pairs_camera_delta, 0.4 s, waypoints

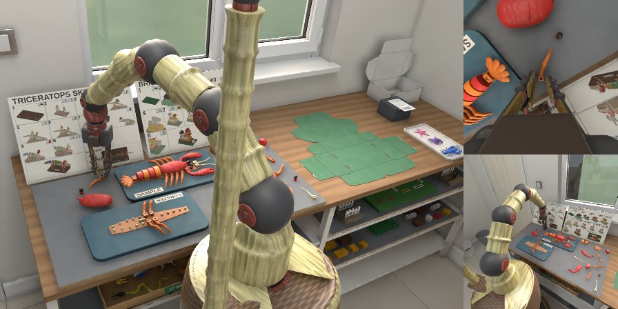R -460 54 1551, -9 82 56, -100 -10 -1, 26. Base. Camera 1000, 9 -82 -56

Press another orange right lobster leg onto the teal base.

position x=-1 y=+10 z=+7 rotation rx=+0.1 ry=+0.0 rz=+0.1 | base forward=+0 left=+0 turn_left=+0.0
